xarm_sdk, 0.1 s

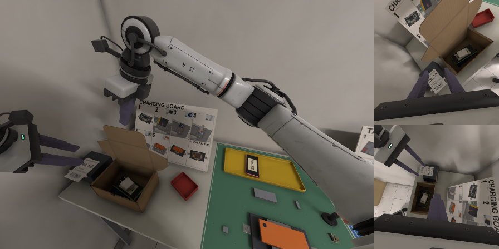R 547 63 1157, 27 38 -88, 81 -58 0, 0. L 551 249 1048, 43 -32 -85, -88 -36 -31, 52. Base. Head -18 35. Camera 154 -27 1383, 78 -25 -57, -31 -95 0
right.set_servo_cartesian([547.4, 63.3, 1157.2, -179.8, -27.9, 54.5])
right.set_gripper_position(0)
left.set_servo_cartesian([550.8, 249.5, 1048.4, -160.0, -25.8, -77.0])
left.set_gripper_position(343)
base.move(0.0, 0.0, 0.0)
head.move(-17.9, 34.9)

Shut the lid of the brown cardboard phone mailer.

right.set_servo_cartesian([541.8, 67.2, 1145.7, -179.6, -28.3, 54.8])
left.set_servo_cartesian([550.8, 249.4, 1048.4, -160.0, -25.8, -77.0])
head.move(-17.8, 35.0)
